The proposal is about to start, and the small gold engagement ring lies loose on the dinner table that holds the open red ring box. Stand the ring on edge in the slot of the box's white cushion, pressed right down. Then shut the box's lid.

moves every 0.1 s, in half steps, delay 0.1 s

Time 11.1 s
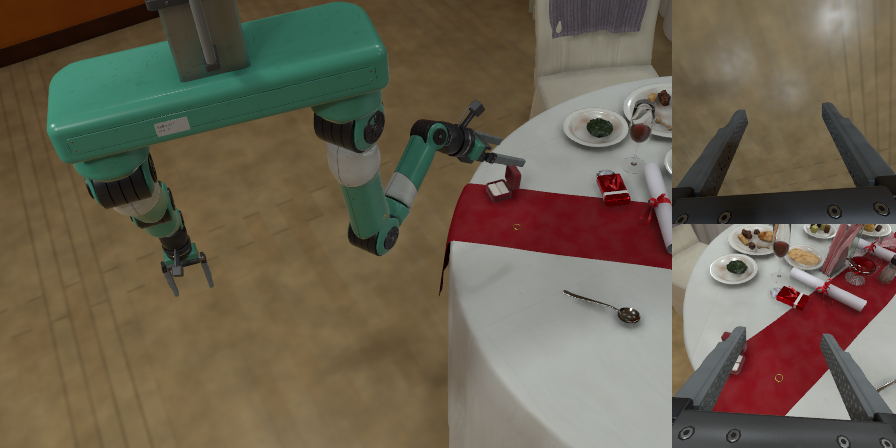C545 R564800592574557535543500410080e484785525 L361880579500600501403500477080e371769543

R500558500e500556500 L501560503e501558498
R500556500e500556500 L501558503e501558498
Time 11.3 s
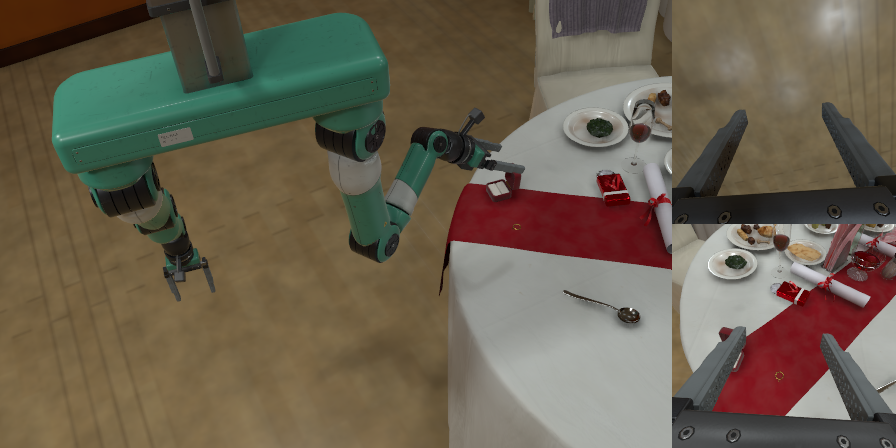C545 R564805592574557535543500410080e484790525 L361885579500600501403500477080e371774543

R500558500e500556500 L500560500e501558498
R500556500e500556500 L500558500e500558500
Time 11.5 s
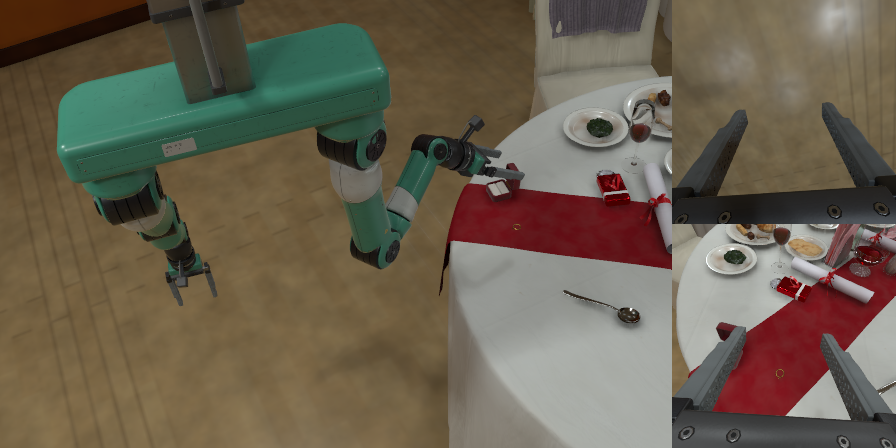C545 R564810592574557535543500410080e484795525 L361889579500600501403500477080e371779543

R500558500e500556500 L500560500e500558500
R500558500e500556500 L499558502e500556500
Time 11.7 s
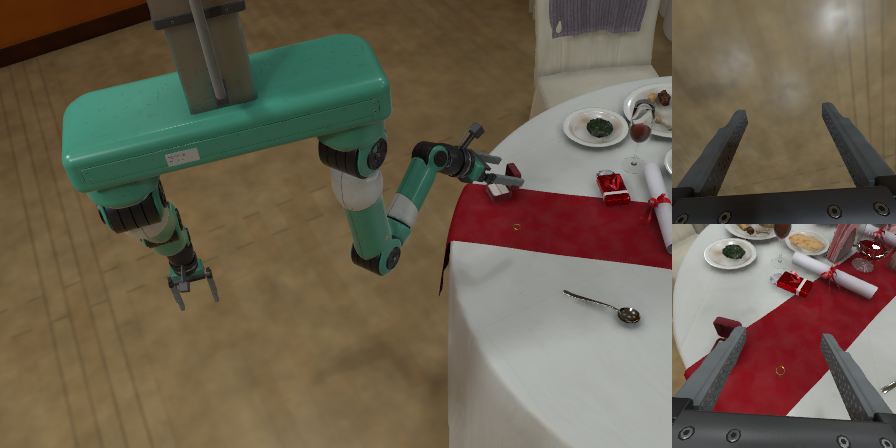C545 R564816592574557535543500410080e484802526 L361896579500600501403500477080e371787543

R500560500e500556500 L499560502e500556500
R500558500e500556500 L499560502e500558500
